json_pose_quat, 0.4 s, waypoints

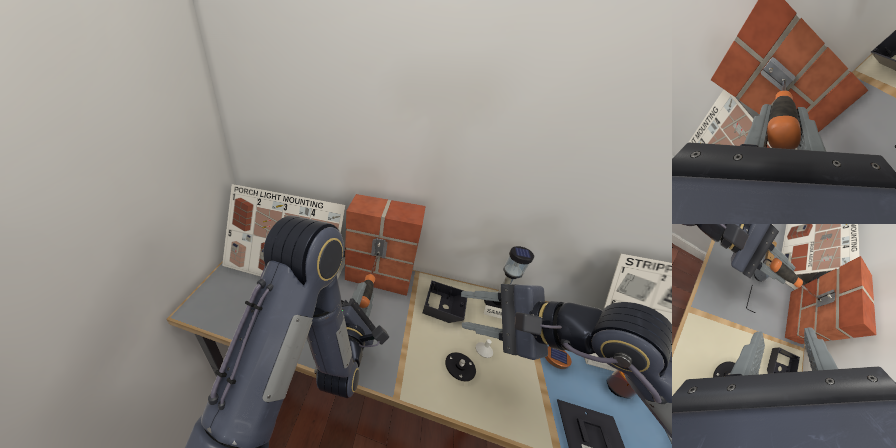R 467 -102 285, 42 70 -58, 68 19 71, 48. L 544 119 165, 100 1 0, 0 -58 -82, 29. Base. Camera 54 28 747, 76 27 -59, 33 -94 0
{"right": {"position": [0.467, -0.102, 0.285], "rotation": [0.006, 0.443, 0.771, 0.457], "gripper": 0.048}, "left": {"position": [0.544, 0.119, 0.165], "rotation": [0.327, -0.629, 0.323, -0.627], "gripper": 0.029}, "base": [0.000, 0.000, 0.000]}

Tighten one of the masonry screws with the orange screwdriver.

{"right": {"position": [0.468, -0.101, 0.285]}, "left": {"position": [0.540, 0.119, 0.165], "rotation": [0.298, -0.641, 0.301, -0.640], "gripper": 0.000}}
